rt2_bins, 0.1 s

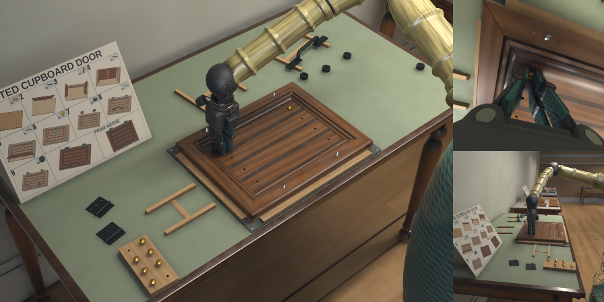R 759 -253 46, 0 1 -100, -46 -89 0, 13. Base. Camera 200 982 1361, 29 -65 -70, -91 -41 1

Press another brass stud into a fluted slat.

0 128 128 126 128 128 128 240 128 128 128
